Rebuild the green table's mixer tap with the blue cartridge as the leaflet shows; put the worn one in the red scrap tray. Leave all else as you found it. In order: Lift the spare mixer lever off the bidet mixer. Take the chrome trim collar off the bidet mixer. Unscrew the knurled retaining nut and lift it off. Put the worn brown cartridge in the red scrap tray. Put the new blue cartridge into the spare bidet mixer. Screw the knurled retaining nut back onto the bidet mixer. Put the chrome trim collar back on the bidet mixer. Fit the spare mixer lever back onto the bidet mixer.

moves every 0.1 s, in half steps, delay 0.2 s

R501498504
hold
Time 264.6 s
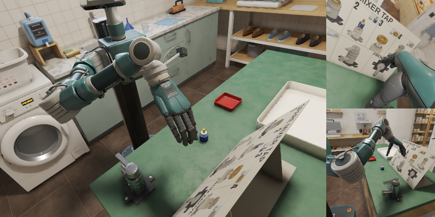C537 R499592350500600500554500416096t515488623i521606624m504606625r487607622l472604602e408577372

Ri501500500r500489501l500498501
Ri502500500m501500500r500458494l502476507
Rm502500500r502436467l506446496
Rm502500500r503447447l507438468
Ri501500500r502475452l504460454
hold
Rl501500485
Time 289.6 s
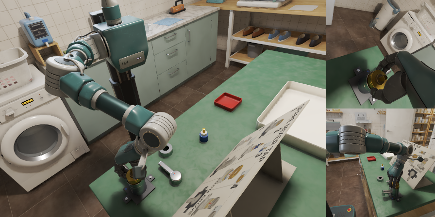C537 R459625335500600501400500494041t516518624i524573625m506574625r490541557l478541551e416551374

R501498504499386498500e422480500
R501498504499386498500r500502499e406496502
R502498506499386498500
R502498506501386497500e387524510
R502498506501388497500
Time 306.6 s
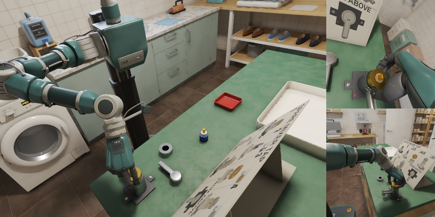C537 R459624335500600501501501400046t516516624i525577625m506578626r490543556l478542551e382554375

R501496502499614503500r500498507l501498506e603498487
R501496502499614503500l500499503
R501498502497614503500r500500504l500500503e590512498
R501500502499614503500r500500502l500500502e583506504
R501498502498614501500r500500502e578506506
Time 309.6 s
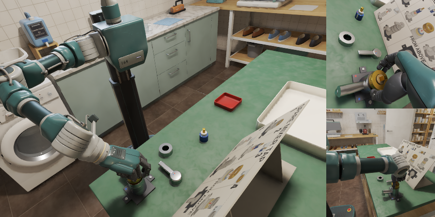C537 R459624336500600500600500507046t515516624i524577625m506577626r490540566l479540559e371558378

R501500504500498500500t500504500i499498500m500497499
R499500503500494500500t500516497i499493498m500492497r500501498l500500499
R499498503500460500500t502528493i498488497m499486496r500500497l500500497
R499498503501420502500t502531491i498485496m499484495
R501498502500396500500t502530491i498484496m499482494r500500497
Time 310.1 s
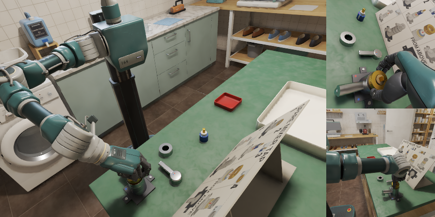C537 R459624336500600500598500521041t516519624i524574625m506575625r490541564l479540558e374559377

R503496501500388500500i499483496r500500497l501501498
R503496501500386500500t500529492l501501498
R503494501502386499500r500500497l501501498
R501494502503386501500t499530491l500500498
R501494504501388502500
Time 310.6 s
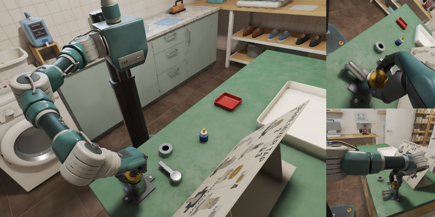C537 R459624335501600500533500595039t517520624i525573625m505575625r490540560l479541554e403564372

R501492504500388500500m500483495r500501497l500500498e590490512
R501492504500386500500e567474512
R502490506501386502500e539468510
R502490506501386502500i498485497r499501499l500501499e511464507
R502492506501386502500
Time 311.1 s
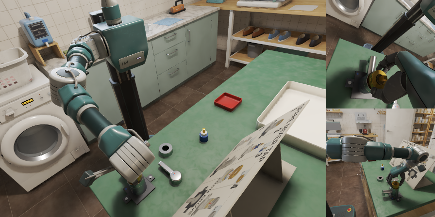C537 R459624335501600500442500581039t516519624i525573625m506575625r490541557l479541552e422560374

R500492506498386501500
R500492506500386500500t499531491r500502499
R500492506500386500500
R500492506500386500500
R498492507500386500500e432462505
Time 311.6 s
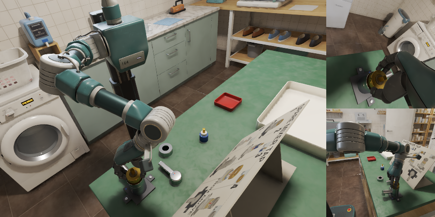C537 R460624335500600501401500488039t517519624i525573625m506574626r490542556l478542551e413549374

R498494507500386500500e415482505
R498494507500386500500e401502505
R498494507499386498500
R498496507499386498500e390522517
R500496506501388497500e389538522
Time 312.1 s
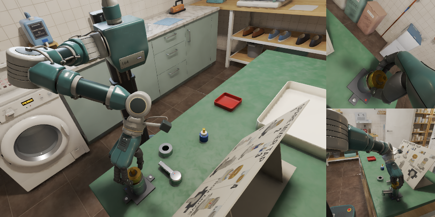C537 R460623335500600500462500407039t516519624i525573625m506575626r490543556l478542551e389545375

R500498506501392497500
R499496504499418498500
R499496504497462497500
R501496502499490496500
R501498504499498498500
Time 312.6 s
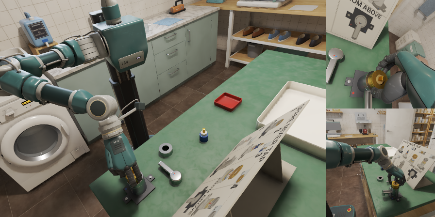C537 R459623335499600500548500412039t515520624i525573625m506575626r490543556l478542551e370551380

hold
Rt501527493i497487497m501484495
R499488503t500521495i497490498m501487496
R499468503
R500446506t501525493i498488497m500486495
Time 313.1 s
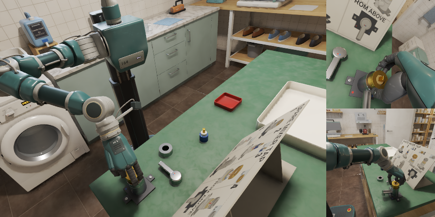C537 R459623336500600500549500413039t514519624i524573625m506575626r490543556l478542551e369551380

R503430510t502523494i499490497m500487496e494474508
R504442532501498502500e490476509
R505476572501496502500t503527493i498489497m499485495e487486511
R503506598500496500500t504530492i498487498m499484495
R503520606500496500500t505532491i498486497m499483494
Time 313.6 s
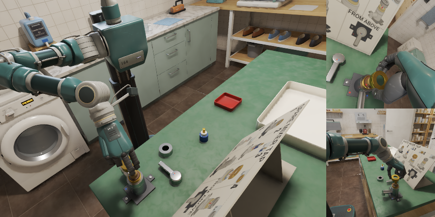C537 R459610340500600500550500413040t513519624i524572625m507575626r490543556l478542551e366546383

R505536599500496500500
R505556585501496502500
R503576560503496501500
R502590531
R500588513
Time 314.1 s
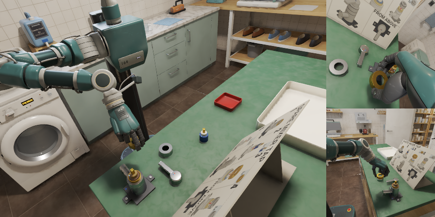C537 R460620365500600499553500415039t514519624i524572625m506574625r490543556l478542551e367551381

R499576504e511548490
R499558503
R499540504
R501524504
hold
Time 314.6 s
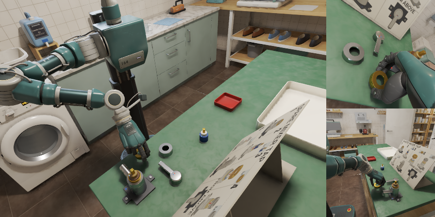C537 R460641367499600500553501415039t514519624i524572625m506574625r490543556l478542551e370561379

hold
hold
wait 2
R503498501
hold
R503498501t505532490i497486496m500484495
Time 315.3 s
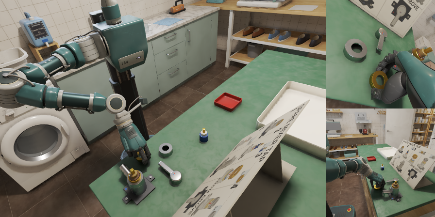C537 R460643367500600500553500415039t514519624i524572625m506574625r490543556l478542551e371562378

hold
hold
Rt502524494i498489498m500487497
Rt500508499i500496499m500496499
Rt499499500i501500500m500501500
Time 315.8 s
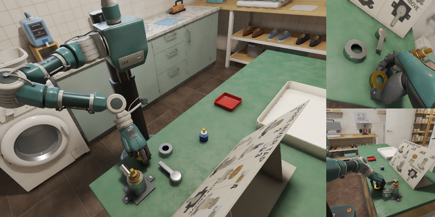C537 R460643367500600500553500415039t517519624i523573625m506574626r490543556l478542551e371562378

Rt499498500i500501500
Rt499498500i500501500m500502500
Rt499498500i499502500m500502500
Rt500495500i500506500m500505500r500499501l500499501
Rt500494500i500508500m500506500r500499502l500499504
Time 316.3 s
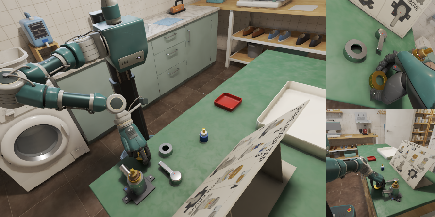C537 R460643367500600500553500415045t516516624i524575625m506577626r490543556l478542551e371562378

Rr500498506l500499503
Rt500498500r500499504l501498506
R501496502r500499507l500500503
R501474502r500499505l500500503
R501446502r500499504l500500502
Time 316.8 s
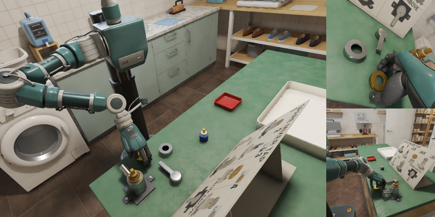C537 R460643367500600500553500415057t515510624i524583625m506583626r490541561l478539556e371561378

R501422502
R501410496498502501500r500500501
R501412472500508500500l501500501
R499422446500514500500e495464510
R498438423501520502500
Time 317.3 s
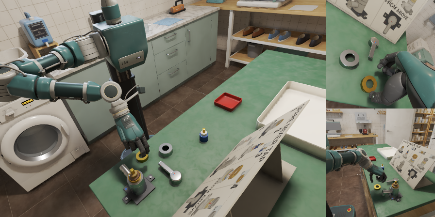C537 R460625366500600500552500415057t515510624i524583625m506583626r490540566l478539559e367554381

R500452410501524502500
R500464403498524501500
R499476408498524501500
R498514437498518501500
R498550469498510501500
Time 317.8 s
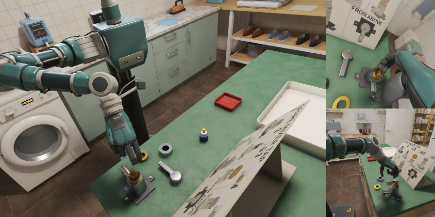C537 R460611342500600500534500406057t515510624i524583625m506583626r490540566l479539559e371548380

R499558490
R500546500
R499526504
hold
hold
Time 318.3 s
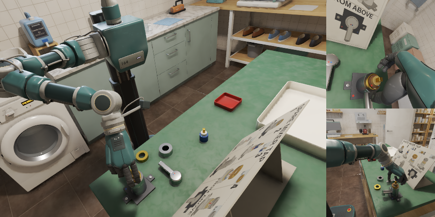C537 R460622335499600500528501404057t515510624i524583625m506583626r490540566l479539559e374553378

hold
Rt500505500i500495500m500494499
hold
Ri500495500
Rt499504500i500495500m500495500
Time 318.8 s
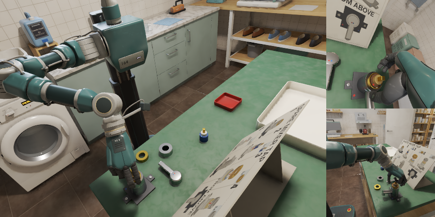C537 R460622335499600500528500404049t516514624i524579625m506578625r490540566l479539559e374553378

Rt499504500i500495500
Rt500504500i500495500m500496500
Rt500504500i500495500m500496500
Rt500504500i500495500m500496500
Rt500504500i500495500m500496500
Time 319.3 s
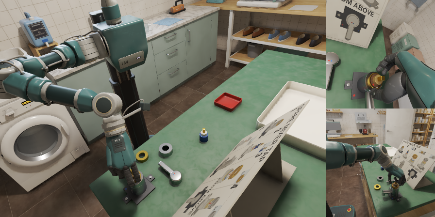C537 R460622335499600500528500404039t515519624i524572625m506573625r490540566l479539559e374553378

Rt500505500i500495500m500496500
Rt500505500i500495500m500496500
Rt500505500i500495500m500496500
Rt500505500i500495500m500496500
Rt500505500i500495500m500496500
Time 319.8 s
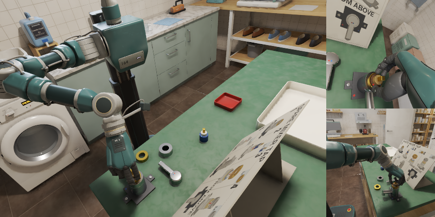C537 R460622335499600500528500404025t515525625i524565625m506566625r490540566l479539559e374553378

Rt500505500i500495500m500496500
Rt500505500i500497500m500495500
Rt500504499i499498499m500499499
Rt501511497i499495498m500496498r500500498l500500498
Rt501518494i498492497m500493496r500500497
Rt502519494i498491497m500492497l501500497
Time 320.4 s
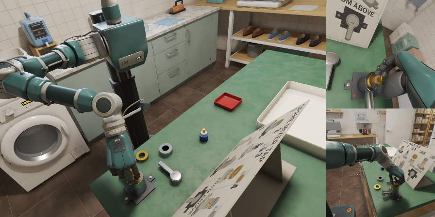C537 R460622335499600500528500404017t515529625i524561625m506563625r490540566l479539559e374553378

Ri498490497m500491497r500500497
Rr500500497l501501498
Rl500500498
Rr500500497l500500498
hold
R501488504r500500497l500501498
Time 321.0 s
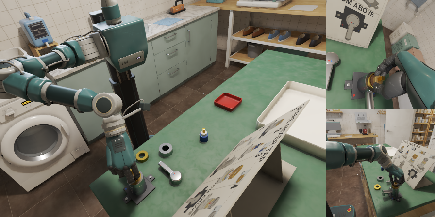C537 R460622335499600500528500404016t515531624i524560625m506563625r490540561l479540555e374553378

R501468502e495486504
R504446505e496476506
R509430510500496500500m499491496r500501498l500501498e496472508
R528434527500490500500e506474504
R552452550500480500500e522478497
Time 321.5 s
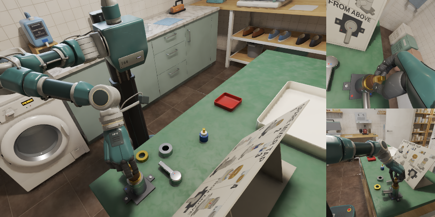C537 R460612336500600500529500404016t515531624i524560625m506563625r490540558l479541552e373548379

R570476565500474500500r499501499e535484491
R578492571500472500500e542488488
R577504574500470500500e549492488
R577508574500470500500t501518494r500502499e549494488
R575508574502470499500e553498489
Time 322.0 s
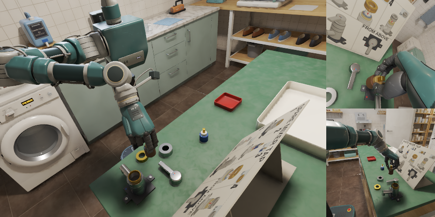C537 R478606352499600500550500414015t515531624i524560625m505562625r490541556l478542551e383544377

R573510575502468499500e554500491
R570508572499468498500e554500493
R565504571499472498500e553498495
R564502572500476500500e560496497
R569500574500480500500e570496500
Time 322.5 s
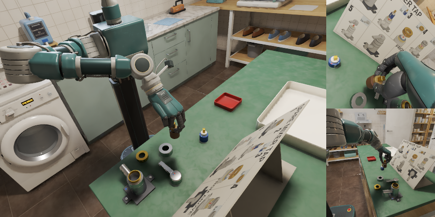C537 R498609372500600500573500431015t515531624i524560625m505562625r490543556l478542551e399542375

R573500575499482498500e577498504
R574502577502484499500e578500508
R574500577502484499500e580500512
R574500577499484498500e581502516
R574502577499484498500e580504520
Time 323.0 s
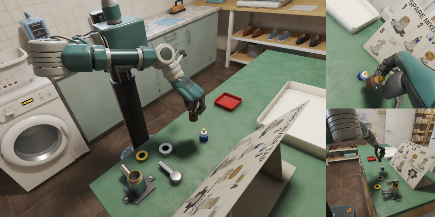C537 R517609392499600500584501445015t515531624i524560625m505562625r490543556l478542551e420541377

R575502574500484500500e580506524
R575502574500484500500e579508529
R574502577499484498500e578510533
R574504577499484498500e576510538
R573508575499482498500e574518541
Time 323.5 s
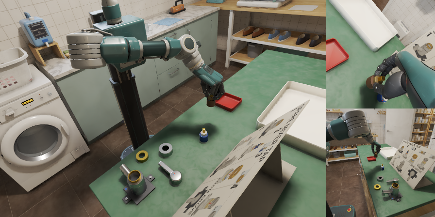C537 R537610413500600500591500458015t515531624i524560625m505562625r490543556l478542551e443542385

R573512575500484500500e573554535
R573516575500484500500e570582534
R567524569499486498500e565590538
R557530559499488498500e550586536
R542532545499490498500e538568532
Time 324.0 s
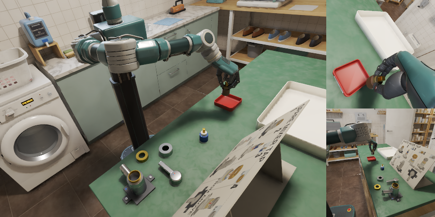C537 R557614433499600500596501473015t515531624i524560625m505562625r490543556l478542551e462557396

R525536530499494498500
R511528515
R502512506
hold
hold
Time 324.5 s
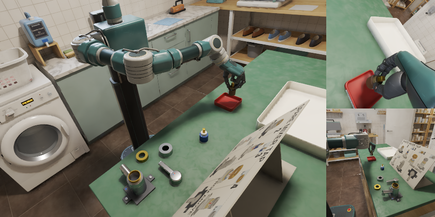C537 R564622440500600500597500477015t515531624i524560625m505562625r490543556l478542551e468568402

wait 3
R496500501
hold
hold
R498498501
hold
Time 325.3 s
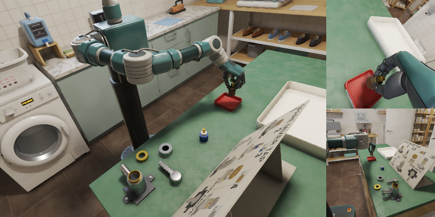C537 R563622440500600500597500477015t515531624i524560625m505562625r490543556l478542551e468568401

R498502501
R496520501500498500500e497532499
R496538499e496554499
R497548499e497552503
R498544501e497546505
R497536503e497540505
R499524503e497532505
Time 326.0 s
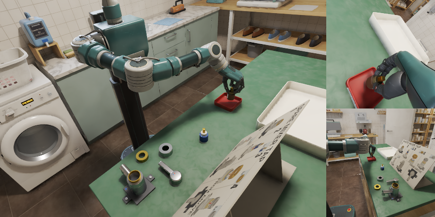C537 R563630439500600500598500478015t515531624i524560625m505562625r490543556l478542551e467578401

R499510503
hold
hold
hold
Rt500509497i499495498m500496498
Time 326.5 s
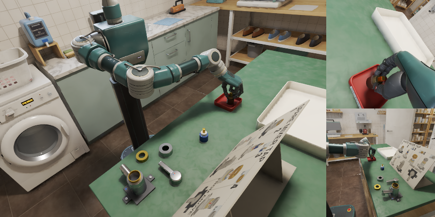C537 R563635439500600500598500478015t515531624i524560625m505562625r490543556l478542551e467582402

R498498501t500501500i500499500m500499500
Rt500499500i500501500m500501500
Rt500499500i500502500m500502500
R499498503t500499500i500503500m500503500
R499496503t500498500i500503500m500503500
R499480503t500492500i500510500m500508500r500498504l500500502
R498462501t500487500i500514500m500513500r500499503l500499503
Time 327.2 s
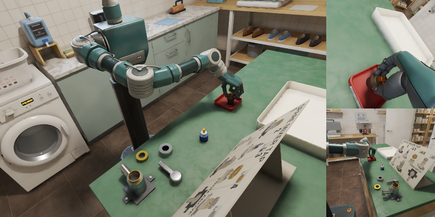C537 R563634439500600500598500478023t515527625i524564626m505566625r490543556l478542551e467582402

R497444497t500488500i500514500r500498507l501498506
R492432490m501508500r500499504
R475434470m501503500l500500503
R458442449r500500502l500500502
R444456432r500500502l500500502e444460445
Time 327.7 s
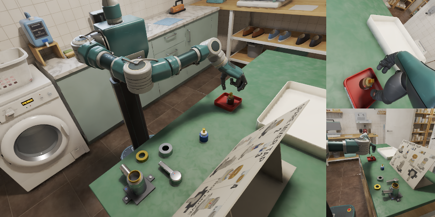C537 R561620436500600500598500478049t514515625i524579626m506579625r490541562l479540557e465574398

R440468427
R440476425r500500502
R440480427r500500502l500499501
R441482429
R441484431
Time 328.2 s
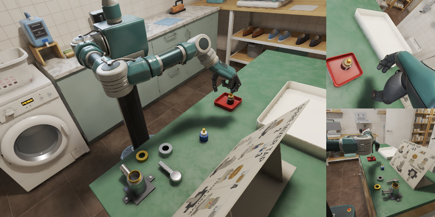C537 R545611416500600500598500478050t514514625i524579626m506579625r490541565l478539559e447567383

R443494428
R446506425
R446516425
R449524428
R458538444
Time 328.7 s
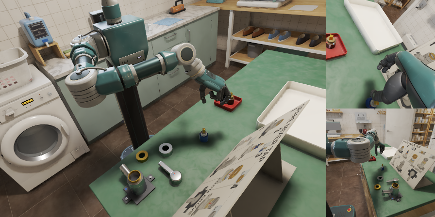C537 R530611395500600500598500478050t514514625i524579626m506579625r490541566l478539560e427568375

R470548461
R485548480
R496540493
R498522501
hold
